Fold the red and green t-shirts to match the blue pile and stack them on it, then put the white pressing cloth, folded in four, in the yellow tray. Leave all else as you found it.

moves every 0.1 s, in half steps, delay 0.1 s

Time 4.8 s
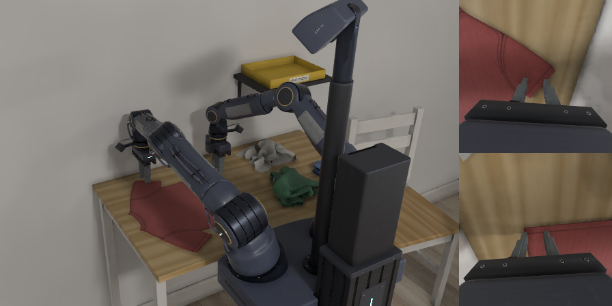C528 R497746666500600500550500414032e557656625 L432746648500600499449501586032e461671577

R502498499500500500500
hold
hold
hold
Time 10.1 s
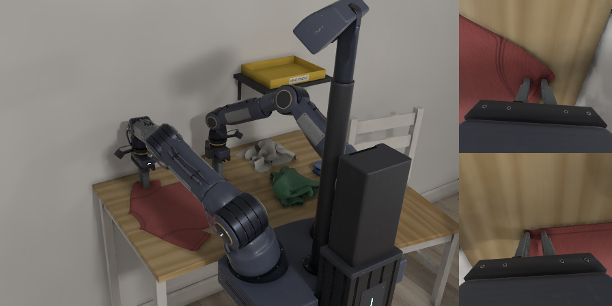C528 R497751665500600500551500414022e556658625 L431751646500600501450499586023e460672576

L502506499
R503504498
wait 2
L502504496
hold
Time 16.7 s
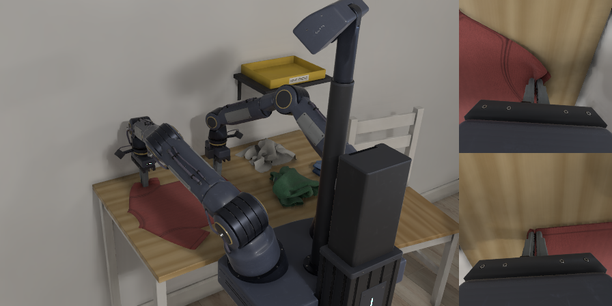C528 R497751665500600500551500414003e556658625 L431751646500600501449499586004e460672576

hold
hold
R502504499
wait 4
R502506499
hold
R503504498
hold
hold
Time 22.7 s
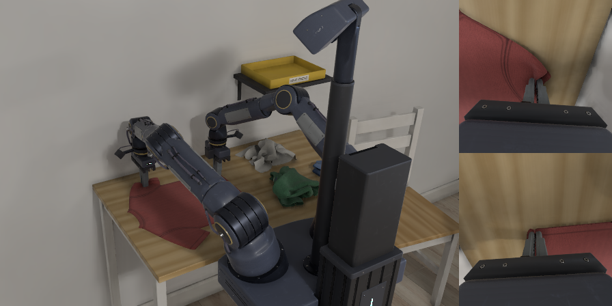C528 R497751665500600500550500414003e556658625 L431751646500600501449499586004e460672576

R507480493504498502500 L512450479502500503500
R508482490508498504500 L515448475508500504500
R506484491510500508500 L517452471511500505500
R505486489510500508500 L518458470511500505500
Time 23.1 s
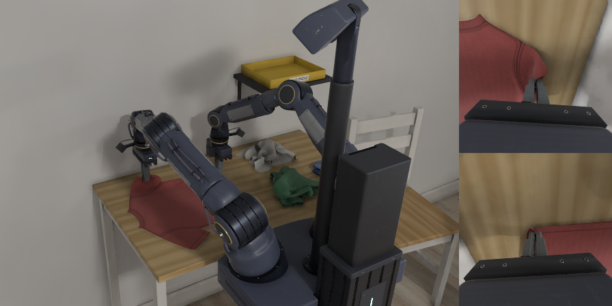C528 R498748663498600504551504414003e558654624 L433742642498600503449496586004e459661570

R506488491511500505500 L520464469509500506500
R506488491511500505500 L519466467509500506500
R508490490510500508500 L519470467509500506500
R508490490510500508500 L519472467511500505500
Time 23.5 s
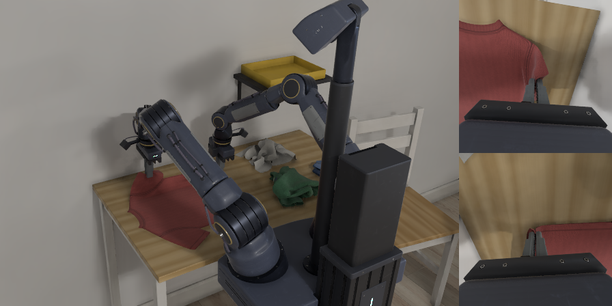C528 R499745661494599511551513415003e560647621 L437734635493599511450487586004e460647560

R506490491509500506500 L520474466511500505500
R506492491511500505500 L520478466509500506500
R506494491511500505500 L520484466509500506500
R508496490512500506500 L520490466511502505500
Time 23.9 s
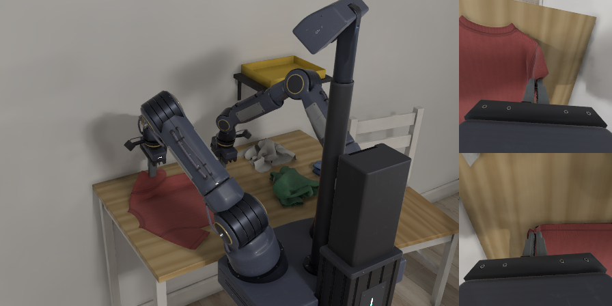C528 R500744660489598519550522416002e562642618 L441729629489598518450479584004e462638550

R507498493512500506500 L520498466512500506500
R506500491513500508500 L521506464513500508500
R506500491513500508500 L523514462513500508500
R506502488513500508500 L523520462513500508500
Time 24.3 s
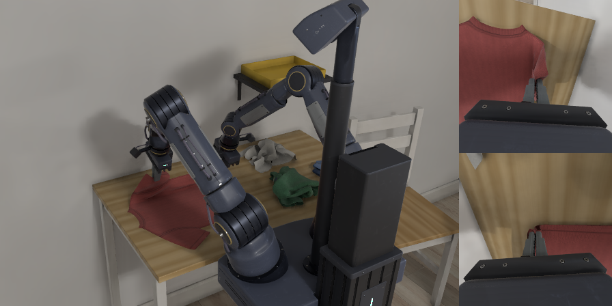C528 R501744658484595527548531418002e563638613 L445730621484595527452469582004e465630542

R508504490515500507500 L522524465513500508500
R507504493515500507500 L520524466513500508500
R507506493512500506500 L520528469511500505500
R507506493509500506500 L518530470508500504500
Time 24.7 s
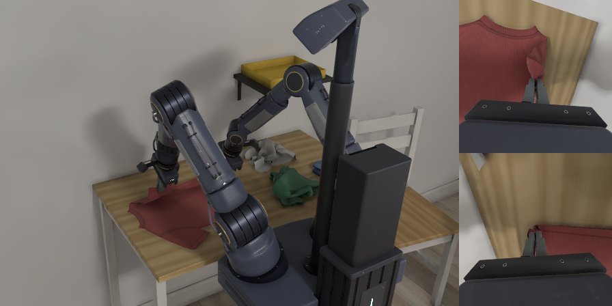C528 R502745656479591536547542422002e560634607 L450735614479591536454458578004e470626539

R505508494508500504500 L516534474506500505500
R504508495507500503500 L517538476505500504500
R504508495505500504500 L515538480504500502500
R504508495505500504500 L513528484504500502500
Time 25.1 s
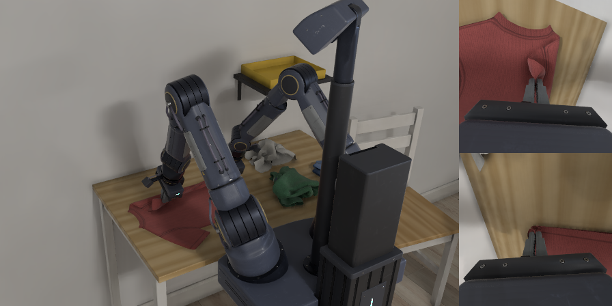C528 R502746655476588541545547424002e556633601 L453743609477589540455454576004e478624545

R503506498 L510522486504500502500
R502504499503500501500 L503510491505498504500
R502502499 L497504495
hold
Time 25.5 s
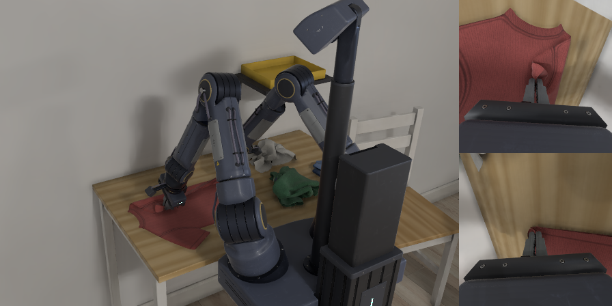C528 R503748655475587543545550425002e553634598 L454747607475587543456451575004e498626561

hold
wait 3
L502500499
hold
hold
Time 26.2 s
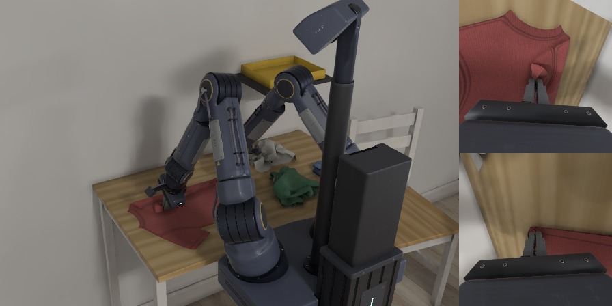C528 R503748654475587543545550426002e552634598 L454748607475587543456451575004e499627562

hold
R502500499496502498510 L513520491490502492504e437500476
R502500499492502496505 L514520493486502490500
R500498500489500495509 L493492505492500496507
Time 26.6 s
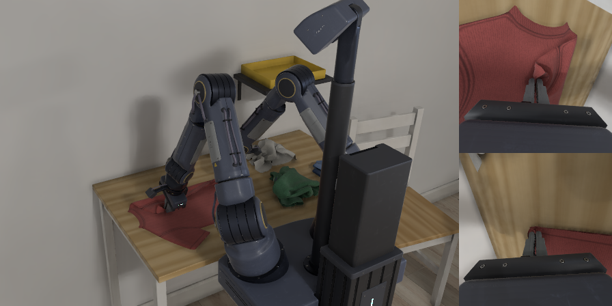C528 R503748654476587542545549425002e553634599 L455749606477589540455454577004e495627561

R500498500488500494500 L486486507493498500500
R502498499484500491506 L490486502488498496505e401522435
R503498498484500491500 L503494498484502491500
R503498498483502493500 L504496495483502490500
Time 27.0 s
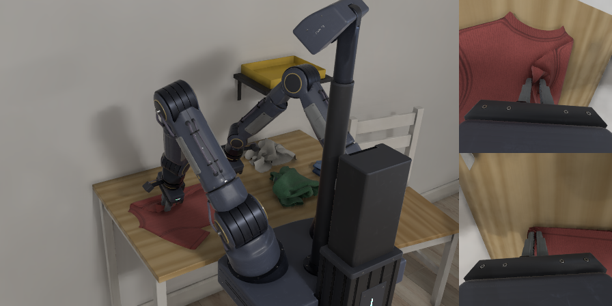C528 R503748655481593532547537420010e559635607 L453748607480593531453463580016e471628545

R504500492479502490500 L510500493481500486500
R506502491475500485500 L510502490477500484500
R508502490474498484500 L510502486475500485500
R508502487475500485500 L511502485475500485500
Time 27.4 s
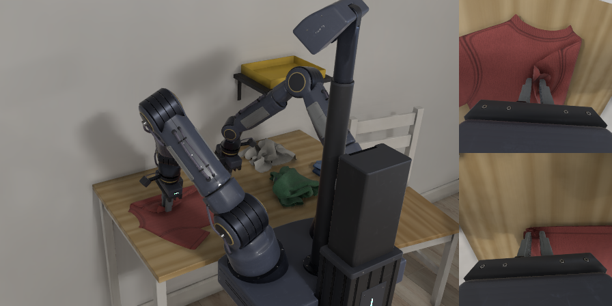C528 R503748653489597520549523416016e563639615 L455748605489597519451478584016e463632541

R508500487483500493500 L511500485483500490500
R509498484489500495500 L512500482491500494500
R514498481495500496500 L512498479493500497500
R516498474496500498500 L515498475493500497500
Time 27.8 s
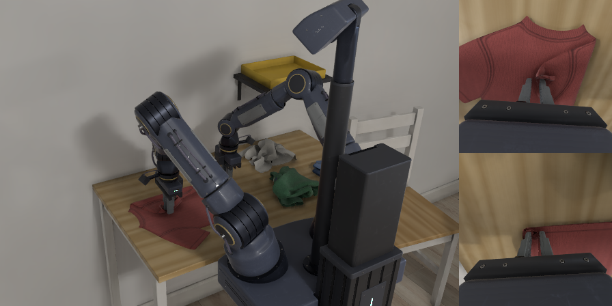C528 R505748650497600506550507414016e564643619 L457748601497600506450493586016e460635542

R517498471496500498500 L517500471495500496500
R519500467493500497500 L518500470496500498500
R519500465493500497500 L518498470496500498500
R523496467495500496505 L518496470496500498505
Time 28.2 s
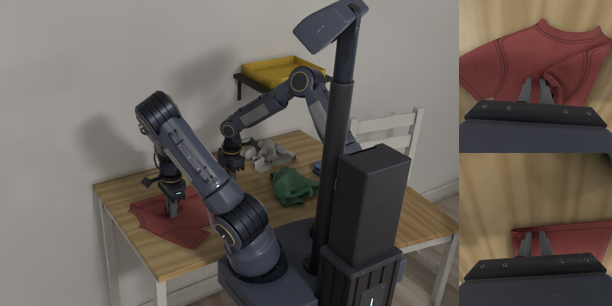C528 R509748644498600502550502414016e565641618 L460748596499600502450498586016e460634540

R522484465 L517486469496500498500
R523472462500500500510 L518470470497500499511
R523450460 L520450469500500500500
R525430459500500500515 L520432469500500500505
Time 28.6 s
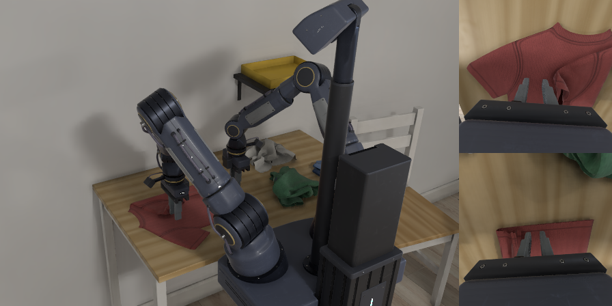C528 R513744636499600501550501414025e569636615 L464744589500600500450500586027e463630536

R527416455 L519416467
R528416456 L518416470
R518446473 L514446481
R508480490
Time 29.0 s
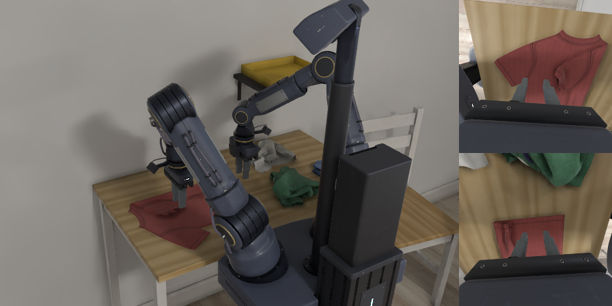C528 R519727627499600501550501414032e579625607 L468727583500600500450500586032e471622522

hold
R500500500 L500500500
hold
hold
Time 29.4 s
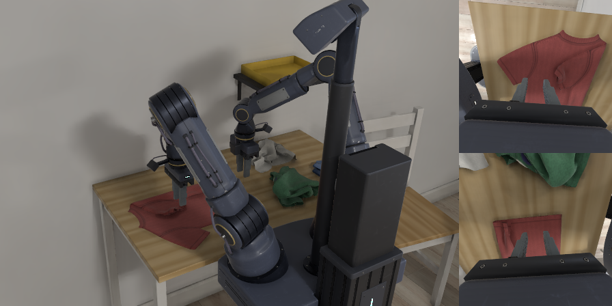C528 R519727627500600501550501414032e581624606 L468727583500600500450500586032e472621520

R509512489 L509512484
R521534471 L521532461
R526546460 L527544447
R524546461 L527544447
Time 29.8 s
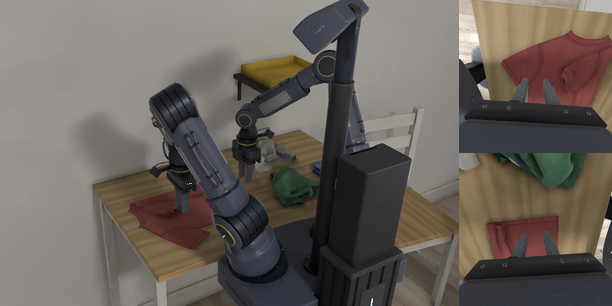C528 R521731623500600501550501414032e581624606 L471731578500600500450500586032e472621519

R519544467497500499500 L523544455
R518542473 L521542464
R514540481 L516540474502500499500
R511538485 L514536478
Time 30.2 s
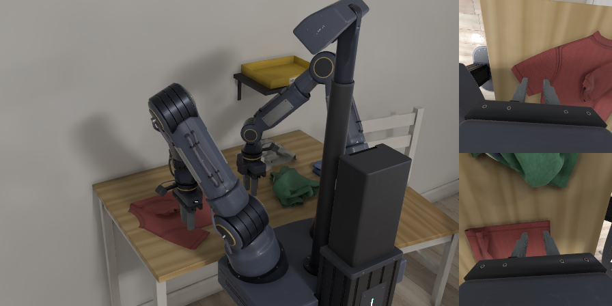C528 R525740618500600499550500414032e578625606 L475740570500600500450500586032e472621520

R506534488 L510534483
R506532491 L508532487
R504522495 L505522494
L503510498
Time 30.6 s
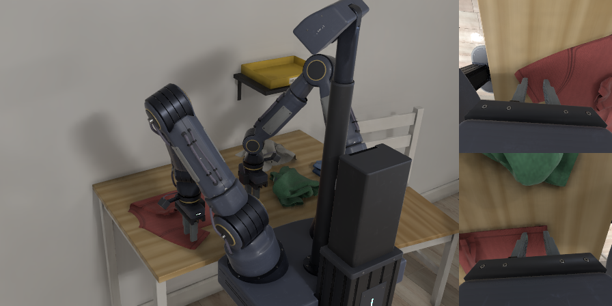C528 R526749615500600499550499414032e574627607 L477748566501600500450500587032e469623524

R502500499
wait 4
R502502499 L500500500
R502504499 L502502499
R502504499 L502504499
